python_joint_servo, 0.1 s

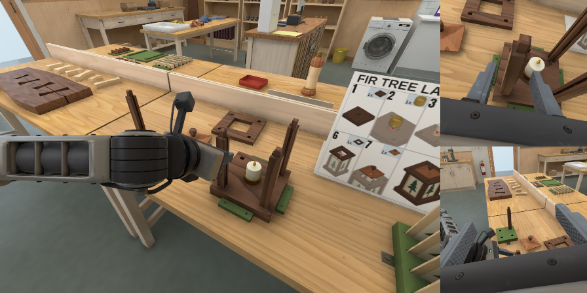R joints 71 41 -15 139 -105 76 25, 354 -80 454, 63 77 -11, 77 -60 19, 110. L joints 75 42 -82 136 -151 75 71, 439 46 160, 74 -36 -57, -43 -90 0, 47. Torso joints 404. Base. Camera 125 9 438, 77 8 -64, 10 -100 0
right.servo_j([1.233, 0.710, -0.254, 2.427, -1.833, 1.319, 0.432])
right.gripper.move(0.110)
left.servo_j([1.306, 0.736, -1.426, 2.369, -2.629, 1.307, 1.231])
left.gripper.move(0.047)
torso.move(0.404)
base.move(0.000, 0.000, 0.000)

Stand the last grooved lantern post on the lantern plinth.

right.servo_j([1.235, 0.709, -0.256, 2.426, -1.834, 1.320, 0.433])
left.servo_j([1.313, 0.815, -1.398, 2.443, -2.589, 1.309, 1.221])
